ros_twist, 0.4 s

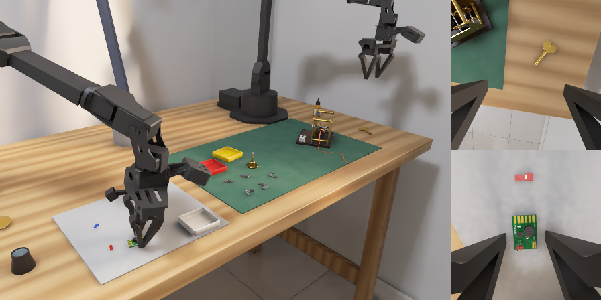R 457 -211 14, -4 -10 -99, -95 30 1, 34. L 404 591 185, 1 -8 -100, -7 99 -8, 66. Camera 971 -452 420, -70 59 -40, 64 77 1

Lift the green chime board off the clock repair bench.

right_twist: {linear: {x: 0.003, y: -0.002, z: -0.003}, angular: {x: 0.01, y: -0.03, z: -0.03}}
right_gripper: {position: 0.026}
left_twist: {linear: {x: 0.000, y: 0.000, z: 0.000}, angular: {x: 0.00, y: 0.00, z: 0.00}}
left_gripper: {position: 0.066}
